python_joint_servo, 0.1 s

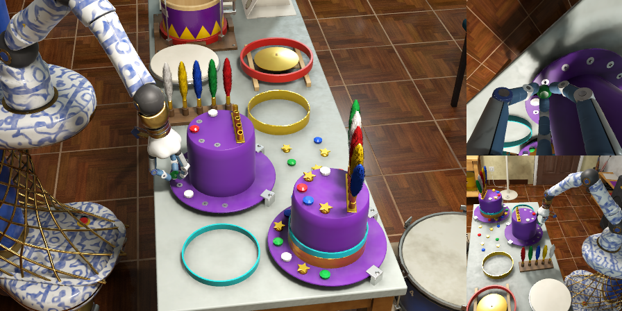R joints 18 40 -11 99 25 39 -83, 532 -194 70, 15 9 -98, 77 61 17, 19, tips 0 -18 146, 16 9 146, -15 9 146. Torso joints 498. Base. Camera 951 -1513 1260, -15 76 -64, 98 17 -2
arm.servo_j([0.323, 0.699, -0.188, 1.721, 0.431, 0.681, -1.456])
arm.gripper.move(0.019)
arm.move_thumb(0.000, -0.018, 0.146)
arm.move_index(0.016, 0.009, 0.146)
arm.move_middle(-0.015, 0.009, 0.146)
torso.move(0.498)
base.move(0.000, 0.000, 0.000)

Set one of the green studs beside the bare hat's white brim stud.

arm.servo_j([0.322, 0.704, -0.185, 1.721, 0.437, 0.668, -1.450])
arm.gripper.move(0.005)
arm.move_thumb(0.000, -0.010, 0.143)
arm.move_index(0.005, 0.003, 0.142)
arm.move_middle(-0.005, 0.003, 0.141)
